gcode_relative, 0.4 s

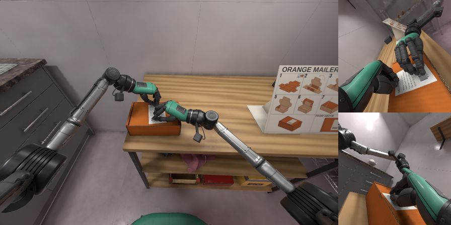R 501 55 872, 16 77 -62, 30 56 77, 0, tips 14 42 124, 21 52 126, 4 50 125, -12 51 122, -27 53 109. L 584 67 872, 7 -24 -97, -24 94 -25, 0, tips 15 -47 122, 21 -54 126, 4 -49 124, -13 -51 121, -27 -53 109. Base. Head 0 39. Camera 143 0 1286, 68 0 -73, 0 -100 0

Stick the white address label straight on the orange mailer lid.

T1 G91 G1 X-0.5 Y0.3 Z-1.9 A0.0 B0.0 C0.0 S0.4
T2 G91 G1 X-0.4 Y-0.9 Z0.0
